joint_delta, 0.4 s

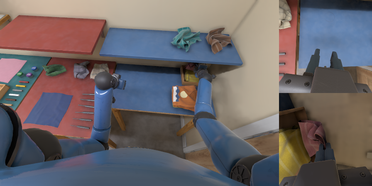R joints 15 32 54 27 -22 -119, 804 -373 905, 92 -7 -39, 39 -4 92, 5. L joints -7 4 136 2 -107 -2, 492 160 1010, 53 -9 -84, -17 -99 0, 30. Torso joints 674. Base. Camera 98 7 1584, 51 6 -86, 11 -99 0

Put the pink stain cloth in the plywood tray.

R503489544416409577501 B500500500
